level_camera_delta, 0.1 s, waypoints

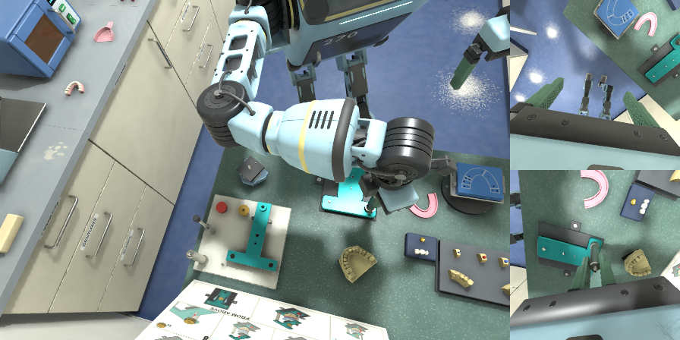R 154 630 206, 0 100 -1, 27 -1 -96, 17. L 366 519 405, 0 100 0, -97 0 -24, 110. Base. Camera 733, -14 90 41, 99 15 0

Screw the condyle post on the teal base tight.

R500500499501533498492 L499500500 B499500500
